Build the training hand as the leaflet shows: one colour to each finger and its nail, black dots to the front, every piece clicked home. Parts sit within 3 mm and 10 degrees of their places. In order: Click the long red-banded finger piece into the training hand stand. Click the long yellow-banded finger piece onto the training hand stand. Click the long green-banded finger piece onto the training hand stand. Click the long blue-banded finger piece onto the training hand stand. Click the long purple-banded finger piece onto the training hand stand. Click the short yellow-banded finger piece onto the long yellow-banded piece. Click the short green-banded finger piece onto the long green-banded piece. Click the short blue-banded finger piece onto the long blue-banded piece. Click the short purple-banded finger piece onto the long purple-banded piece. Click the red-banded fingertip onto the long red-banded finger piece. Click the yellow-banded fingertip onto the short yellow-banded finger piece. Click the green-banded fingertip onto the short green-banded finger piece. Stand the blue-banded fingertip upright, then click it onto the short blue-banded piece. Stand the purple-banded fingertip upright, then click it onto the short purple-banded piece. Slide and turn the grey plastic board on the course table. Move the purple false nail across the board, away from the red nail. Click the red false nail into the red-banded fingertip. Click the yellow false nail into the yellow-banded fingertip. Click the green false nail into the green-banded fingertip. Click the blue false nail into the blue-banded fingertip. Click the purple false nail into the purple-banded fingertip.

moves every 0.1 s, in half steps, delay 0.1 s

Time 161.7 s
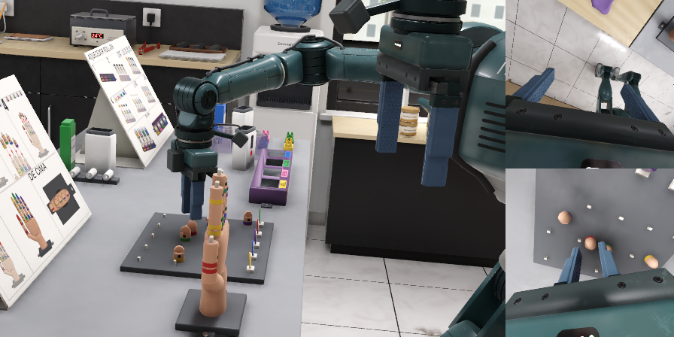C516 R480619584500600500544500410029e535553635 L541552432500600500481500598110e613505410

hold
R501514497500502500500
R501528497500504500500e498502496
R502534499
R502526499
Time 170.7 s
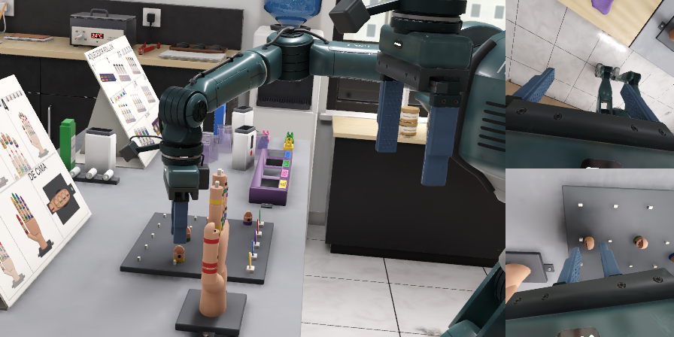C516 R477619551500600500483500598031e521548610 L541552432500600500481500598110e613505410

hold
hold
R502514499500500500496
R502526499
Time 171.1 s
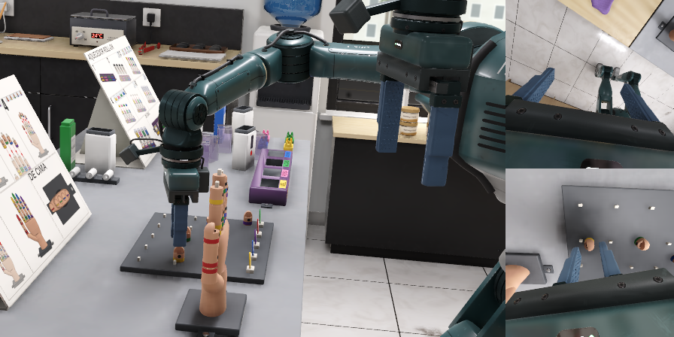C516 R477620551500600500482500598031e521549610 L541552432500600500481500598110e613505410

R502532499
R500526500
R500516500
hold
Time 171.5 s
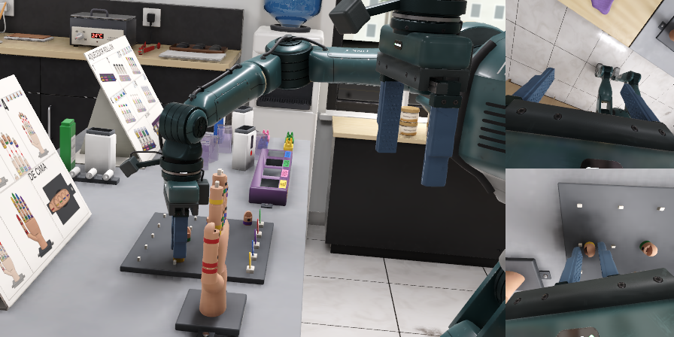C516 R478626551500600500483500598027e521552610 L541552432500600500481500598110e613505410

hold
R502498499500502500473
hold
R500500500
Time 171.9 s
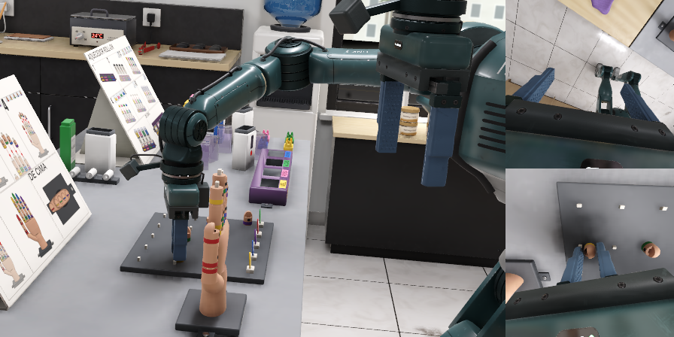C516 R478626551500600500483500599018e521552610 L541552432500600500481500598110e613505410

hold
R500496500
R500472500
R499442498500498500500
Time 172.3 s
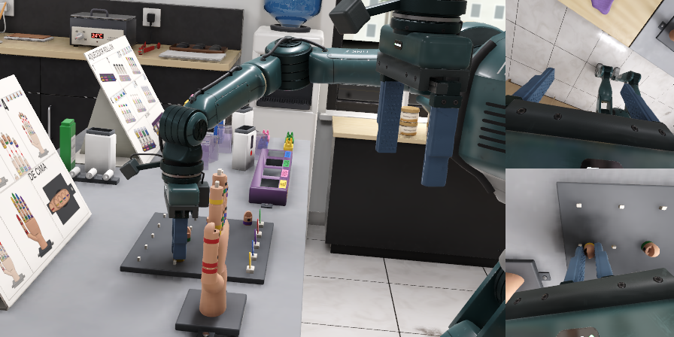C516 R478625551500600500483500599017e521552610 L541552432500600500481500598110e613505410

R501414490500486500500
R506396478502472499500e497450490
R510390460502458499500e496442477
R515392444500444500500
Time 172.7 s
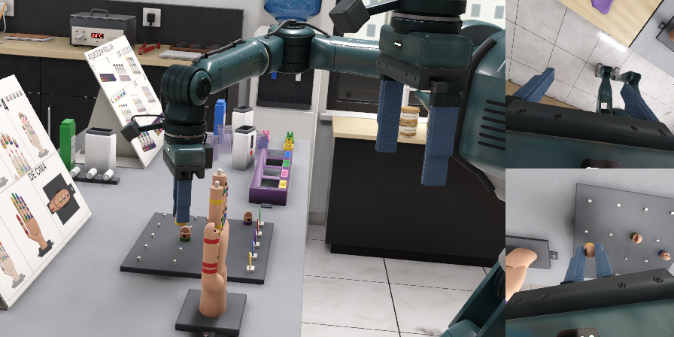C516 R479603546499600500465500594017e521541608 L541552432500600500481500598110e613504410

R520400432499434498500
R521404422499428498500
R524414411500424500500
R526422406500424500500
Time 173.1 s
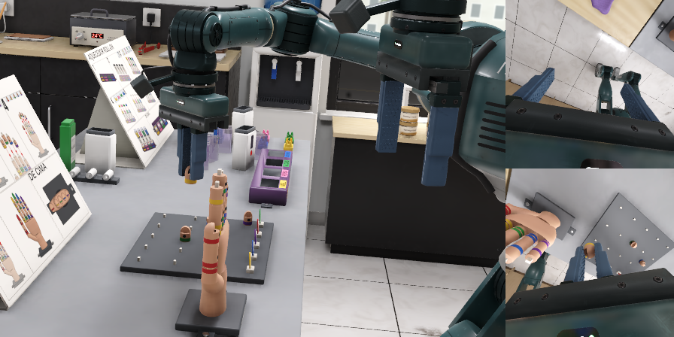C516 R484582530500600500423500563017e520533596 L541552432500600500481500598110e613504410

R528430402500428500500e502464412
R527436400500434500500e509462404
R527450403500446500500
R526468410500460500500
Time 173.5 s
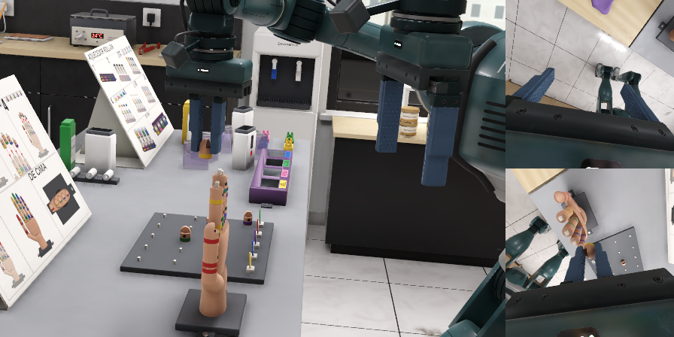C516 R489570512500600501403500524017e521527581 L541552432500600500481500598110e613504410

R520492432498476501500
R511512458498490501500
R503514480
hold
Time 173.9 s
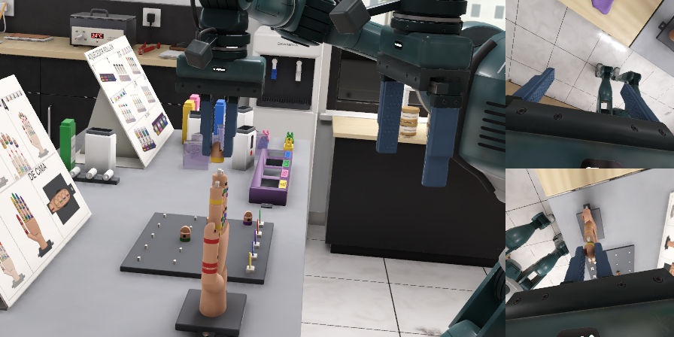C516 R493569499500600500400500509017e523527567 L541552432500600500481500598110e613504410

R500500500
hold
R501502502
R501516502
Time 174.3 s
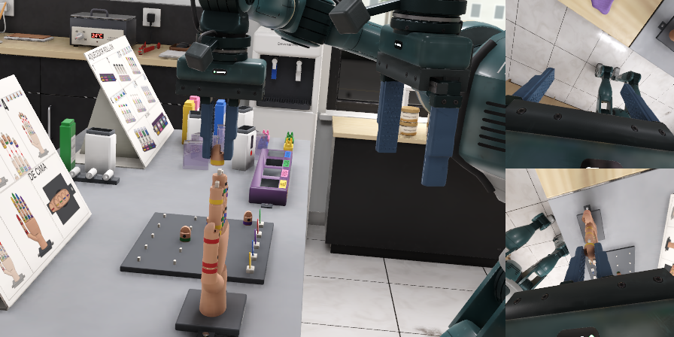C516 R493569499500600500400500509017e523527567 L541552432500600500481500598110e613504410

R502530504500498500500
R502530504
R500520500
R500512500
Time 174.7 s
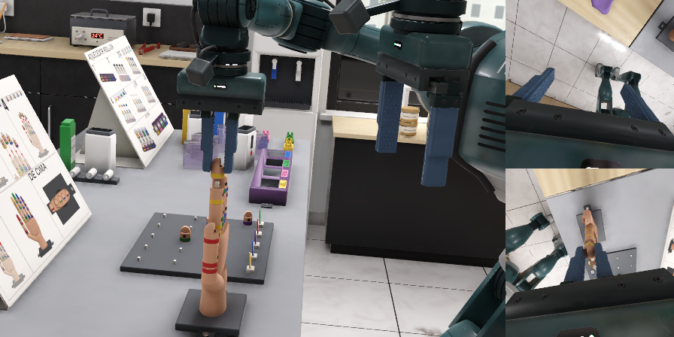C516 R494574499500600500400500508017e522530568 L541552432500600500481500598110e613504410

R502512499
R500514500
R500516500
R501520502
